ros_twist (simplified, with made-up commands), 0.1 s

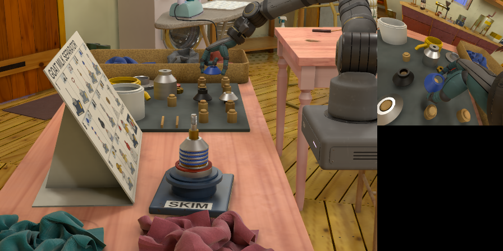R 410 -354 908, 14 37 -92, 94 -34 1, 35, tips 13 7 104, 13 72 105, 5 37 61. Base. Camera 466 1541 1343, 1 -95 -31, -100 -1 0

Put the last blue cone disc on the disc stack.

twist: {linear: {x: 0.081, y: 0.225, z: 0.041}, angular: {x: 0.03, y: 0.01, z: 0.25}}
gripper: {position: 0.033}
thumb: {thumb_x: 0.000, thumb_y: 0.000, thumb_z: 0.000}
index: {index_x: 0.000, index_y: 0.000, index_z: 0.000}
middle: {middle_x: 0.000, middle_y: 0.000, middle_z: 0.000}
cmd_vel: {linear: {x: 0.000, y: 0.000}, angular: {z: 0.00}}
